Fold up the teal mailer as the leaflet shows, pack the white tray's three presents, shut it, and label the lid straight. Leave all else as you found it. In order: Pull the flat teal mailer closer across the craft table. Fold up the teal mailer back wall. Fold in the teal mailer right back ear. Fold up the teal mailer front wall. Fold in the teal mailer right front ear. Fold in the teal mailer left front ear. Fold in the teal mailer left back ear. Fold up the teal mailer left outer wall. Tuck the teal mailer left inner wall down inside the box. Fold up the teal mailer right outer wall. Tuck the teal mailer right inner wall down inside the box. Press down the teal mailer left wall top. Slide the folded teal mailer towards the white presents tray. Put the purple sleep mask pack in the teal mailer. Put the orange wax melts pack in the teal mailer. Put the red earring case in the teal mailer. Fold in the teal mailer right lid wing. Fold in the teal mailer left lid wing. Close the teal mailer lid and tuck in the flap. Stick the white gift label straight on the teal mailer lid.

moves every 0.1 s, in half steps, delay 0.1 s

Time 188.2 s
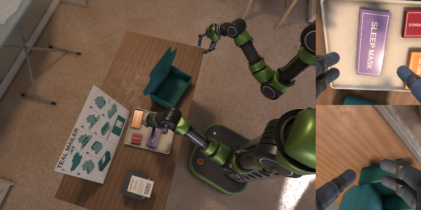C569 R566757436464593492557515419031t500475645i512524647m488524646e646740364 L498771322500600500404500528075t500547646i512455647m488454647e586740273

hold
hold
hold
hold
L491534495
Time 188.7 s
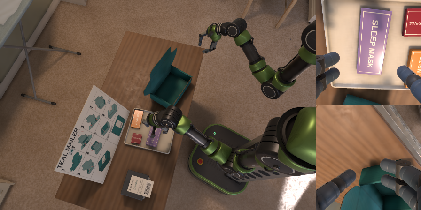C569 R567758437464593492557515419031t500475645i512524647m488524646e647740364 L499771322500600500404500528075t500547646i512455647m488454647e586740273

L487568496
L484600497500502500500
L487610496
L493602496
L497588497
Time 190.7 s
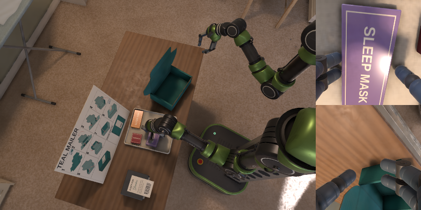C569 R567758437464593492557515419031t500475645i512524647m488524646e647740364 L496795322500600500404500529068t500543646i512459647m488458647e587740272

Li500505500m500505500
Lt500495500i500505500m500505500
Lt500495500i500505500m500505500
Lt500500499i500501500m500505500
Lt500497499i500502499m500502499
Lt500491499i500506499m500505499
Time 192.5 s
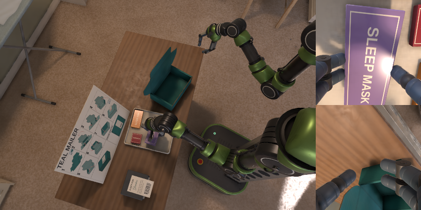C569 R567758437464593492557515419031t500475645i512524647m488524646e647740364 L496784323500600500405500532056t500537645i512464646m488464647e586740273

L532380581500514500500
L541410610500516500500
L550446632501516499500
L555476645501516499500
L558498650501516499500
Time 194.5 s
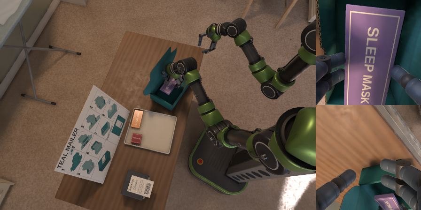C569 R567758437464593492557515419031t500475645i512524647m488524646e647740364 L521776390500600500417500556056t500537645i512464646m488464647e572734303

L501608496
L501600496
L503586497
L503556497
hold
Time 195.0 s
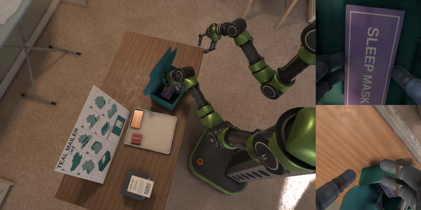C569 R567758437464593492557515419031t500475645i512524647m488524646e647740364 L522794390500600500417500556056t500537645i512464646m488464647e573734302

L500510497
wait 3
Lt500490499i500509499m500509499
Lt500497500i500503500m500503500
Lt500501500i500499500m500499500
Lt500502500i500498500m500498500
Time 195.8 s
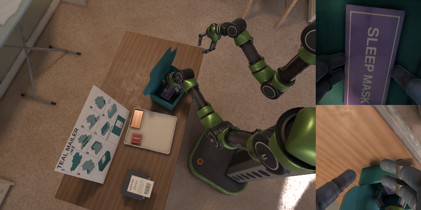C569 R567758437464593492557515419031t500475645i512524647m488524646e647740364 L521796390500600500417500556060t500539645i512462647m488462647e573734302

Lt500503500i500497500m500497500
Lt500504500i500496500m500496500
Lt500505500i500495500m500495500
hold
Lt500502500
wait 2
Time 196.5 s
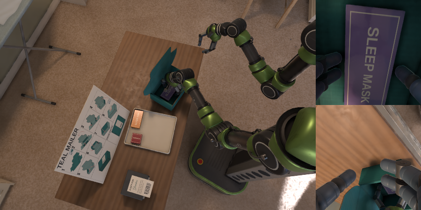C569 R567758437464593492557515419031t500475645i512524647m488524646e647740364 L521796390500600500417500556070t500545645i512457647m488457647e573734302

hold
L501494499
L501472499
L501446499
L501424499
L501410493
L496400475500494500500
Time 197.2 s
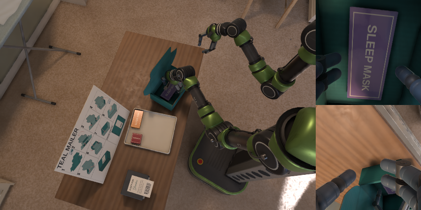C569 R567758437464593492557515419031t500475645i512524647m488524646e647740364 L521786390500600500417500556071t500545645i512457647m488457647e573734302

L490396448500488500500
L482420410500482500500
L476450375499480499500
L470480351499480499500
L464494340499478499500
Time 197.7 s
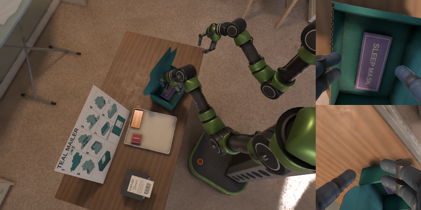C569 R567758437464593492557515419031t500475645i512524647m488524646e647740364 L518772374500600501412500547071t500545645i512457647m488457647e575737292

L450500344500478500500
L429502358499478501500
L400502390499480501500
L372502421499480501500
L352504449497480500500
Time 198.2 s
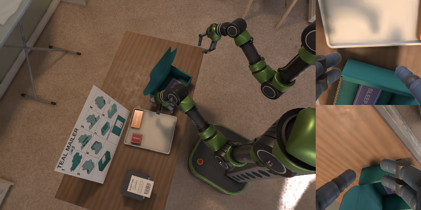C569 R567758437464593492557515419031t500475645i512524647m488524646e647740364 L503773349500600501406500534071t500545645i512457647m488457647e577739282

L343504465499478501500
L337502474499478501500
L346500476499480501500
L386498483499486501500
L434498489
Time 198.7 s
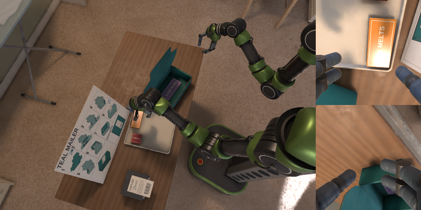C569 R566758437464593492557515419031t500475645i512524647m488524646e647740364 L473774344501600500402501521071t500545645i512457647m488457647e559734291

L474498496501496501500
hold
hold
hold
L508528497t500499500
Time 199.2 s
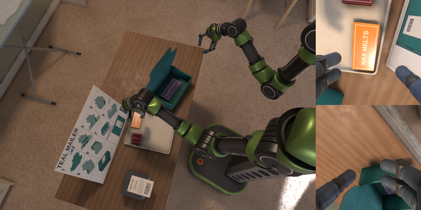C569 R567758437464593492557515419031t500475645i512524647m488524646e647740364 L469773343500600500402500519071t500545645i512457647m488457647e557733292

L514558496t500495500i500503500m500503500
L518584495t500498500i500502500m500502500
L515590495t500495500i500504500m500504500
L511580497t500501500i500501500m500501500
L507566498t500501500
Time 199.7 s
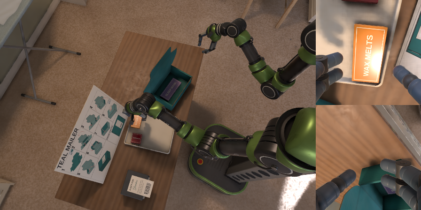C569 R567758437464593492557515419031t500475645i512524647m488524646e647740364 L472787343501600500402501519064t500540645i512460647m488460647e560734290

L504542498i500499500
L504522498
L510508498
L517502496
L524500495
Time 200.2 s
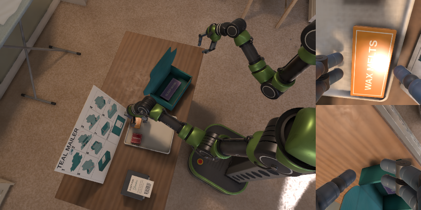C569 R567758437464593492557515419031t500475645i512524647m488524646e647740364 L473793342500600500402500519066t500542645i512459647m488460647e561735290

L527498494
L522500493
L514500496
L503506500
L497510500t500499500
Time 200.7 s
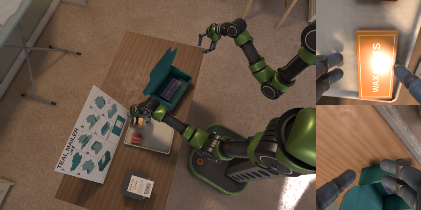C569 R567758437464593492557515419031t500475645i512524647m488524646e647740364 L476793342500600500402500519066t500543645i512459647m488460647e564736288

L494514500
L496512499
L499508499
hold
Lt500502501
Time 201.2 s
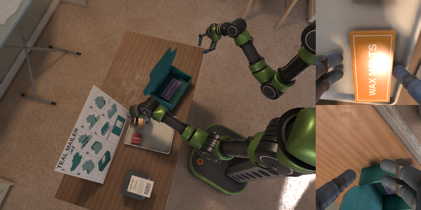C569 R567758437464593492557515419031t500475645i512524647m488524646e647740364 L475795342500600500402500519063t500540645i512459647m488460647e563735289

Lt500503501
hold
Lt500504500
Lt500501500i500504500m500504500
Lt500500499i500505500m500505500
Lt500499500i500505500m500505500
Lt500501500i500505500m500505500
Lt500501500i500505500m500505500
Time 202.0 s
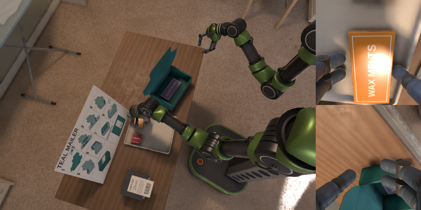C569 R567758437464593492557515419031t500475645i512524647m488524646e647740364 L475795342500600500402500519057t500538645i512464647m488464647e563735289

L501500499i500505500m500505500
Li500505500m500505500
Li500505500m500505500
Li500505500m500506500
Li500501500m500506500
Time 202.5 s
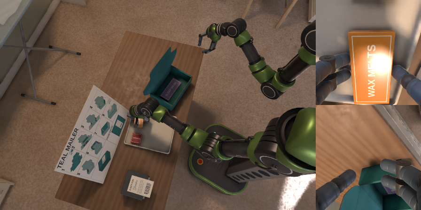C569 R567758437464593492557515419031t500475645i512524647m488524646e647740364 L475795342500600500402500519051t500539645i512470647m488471647e563735289

Lm500506500
Lt500497500i500503499m500502499
Lt500491499i500507498m500505498
Lt500486498i500511498m500509497
Lt500486498m500510497
Li500512498m500511497
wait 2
L501496499
L501486499
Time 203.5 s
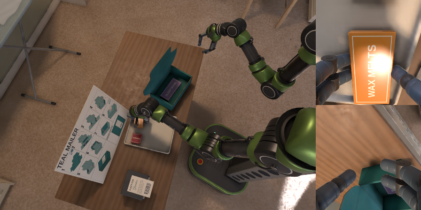C569 R567758437464593492557515419031t500475645i512524647m488524646e647740364 L475795342500600500402500519047t500537645i512471647m488474647e563735289

L504466498
L514432494500506500500
L529400489500510500500
L560386476499516501500
L588392466500518500500
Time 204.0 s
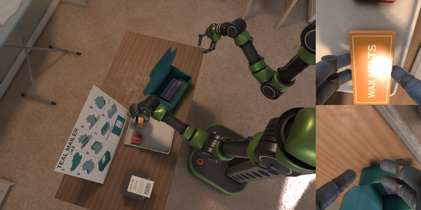C569 R566758437464593492557515419031t500475645i512524647m488524646e647740364 L477785341500600500402500522047t500537645i512471647m488474646e566736287

L613404465500518500500
L622418476499518499500
L618440516499518499500
L606462561499520499500
L587486603500520497500
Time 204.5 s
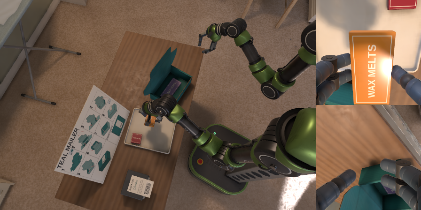C569 R567758437464593492557515419031t500475645i512524647m488524646e647740364 L498768338499600500406499534047t500537645i512471647m488474646e578739279

L571502630500518497500
L561510642501518499500
L558514644500518500500
L555514645500518500500
L555514645501518499500
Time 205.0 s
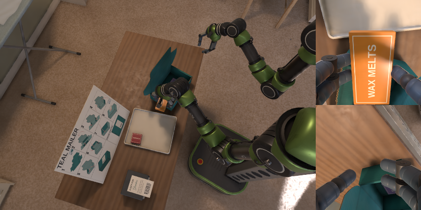C569 R566758437464593492557515419031t500475645i512524647m488524646e647740364 L511769363500600499411500545047t500537645i512472647m488474646e575738289

L555514645503518500500
L553514638503518500500
L540510601503514500500
L523504558
hold
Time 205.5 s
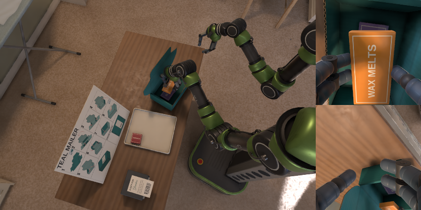C569 R567758437464593492557515419031t500475645i512524647m488524646e647740364 L521772388500600499416500555047t500537645i512472647m488474646e572734303

hold
hold
hold
L501530499
L501560499
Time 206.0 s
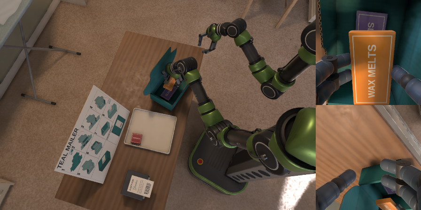C569 R567758437464593492557515419031t500475645i512524647m488524646e647740364 L521772390500600500417500556047t500537645i512472647m488474646e572733303

L503588497
L501594496
L501586496
L501572496
L501546499
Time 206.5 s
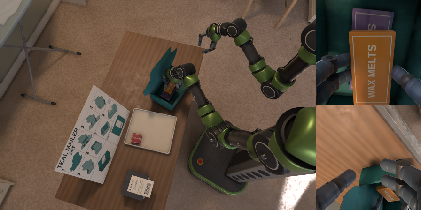C569 R567758437464593492557515419031t500475645i512524647m488524646e647740364 L521788390500600500417500556047t500537645i512472647m488474646e573734302

L501524499
L501508499
hold
hold
hold
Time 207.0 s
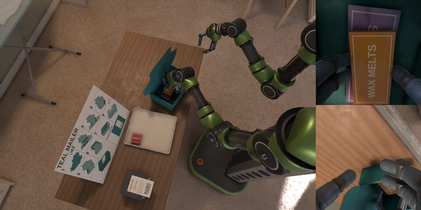C569 R567758437464593492557515419031t500475645i512524647m488524646e647740364 L522792390500600500417500556047t500537645i512472647m488474646e573734302

Lt500490498i500509498m500508498
Lt500497500i500503500m500503500
Lt500501500i500499500m500499500
Lt500502500i500498500m500498500
Lt500503500i500497500m500497500
Lt500504500i500496500m500496500
Lt500508500i500489500m500487500
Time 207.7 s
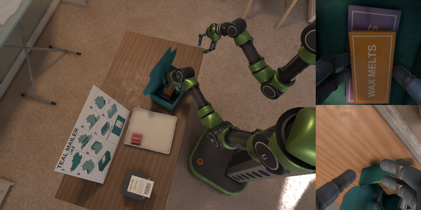C569 R567758437464593492557515419031t500475645i512524647m488524646e647740364 L522792390500600500417500556053t500540645i512469647m488471647e573734302

Lt500505501
Lt500500501
Lt500498500
hold
Lm500499500
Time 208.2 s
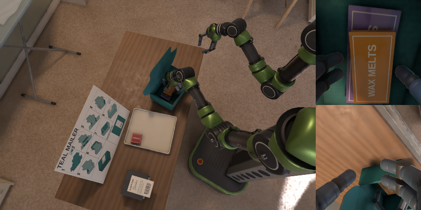C569 R567758437464593492557515419031t500475645i512524647m488524646e647740364 L522792390500600500417500556068t500543645i512459647m488459647e573734302

L500492497
L500458497
L500416494
L499382480500494500500
L496372456500490500500
L495390417500486500500
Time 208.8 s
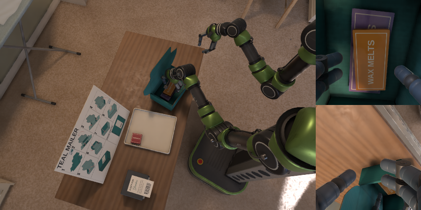C569 R567758437464593492557515419031t500475645i512524647m488524646e647740364 L521780389500600501416500555068t500543645i512459647m488458647e573734301

L491416381499484499500
L489438358499482499500
L487452345499482499500
L487456339497482500500
L484462339497482500500
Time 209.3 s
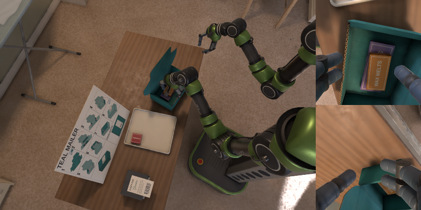C569 R567758437464593492557515419031t500475645i512524647m488524646e647740364 L519765366500600501411500545068t500543645i512459647m488458647e578738286

L473468343497482500500
L453480349500482500500
L424500366500482500500
L398518386500482500500
L381534405497484500500
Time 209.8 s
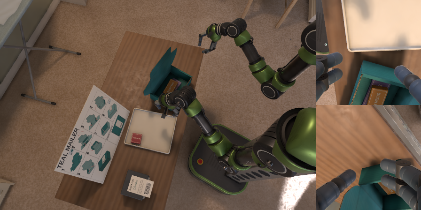C569 R567758437464593492557515419031t500475645i512524647m488524646e647740364 L510761338500600501406500534068t500543645i512459647m488458647e583740276

L370542417497484500500
L365548423499482501500
L363548424499482501500
L363550424500482503500
L371546428500484503500
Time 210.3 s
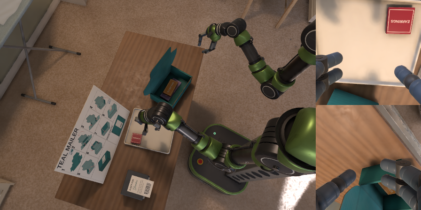C569 R566758437464593492557515419031t500475645i512524647m488524646e647740364 L485770323501600500403501523068t500543645i512459647m488458647e573739279

L404534448500488503500
hold
hold
L496500496
hold
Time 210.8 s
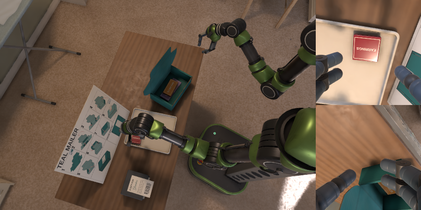C569 R566758437464593492557515419031t500475645i512524647m488524646e647740364 L470775315500600501401500517068t500543645i512459647m488458647e566737280

hold
L501530499
L503560500
L506586500
L506592500
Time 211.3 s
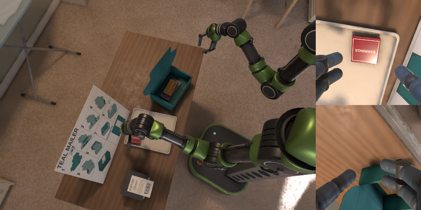C569 R567758437464593492557515419031t500475645i512524647m488524646e647740364 L470780315500600500401500517068t500543645i512459647m488458647e567737280

L504586498
L503570500
L503546500
hold
hold
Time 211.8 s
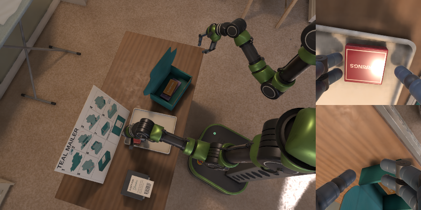C569 R567758437464593492557515419031t500475645i512524647m488524646e647740364 L470794315500600500401500517068t500543645i512459647m488458647e568738280

L501502499
hold
hold
Lt500496500i500504500m500504500
Lt500495500i500505500m500505500
Lt500495500m500505500
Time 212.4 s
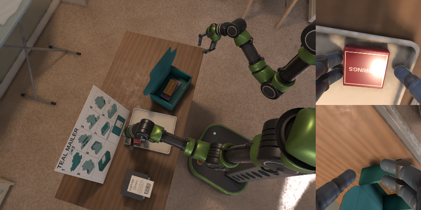C569 R567758437464593492557515419031t500475645i512524647m488524646e647740364 L470795315500600500401500517063t500541645i512460647m488461647e568738280

Lt500495500i500505500m500505500
Lt500495500i500505500m500505500
Lt500495500i500505500m500505500
Lt500495500i500505500m500505500
Lt500499500i500501500m500501500
Lt500495499i500504499m500504499
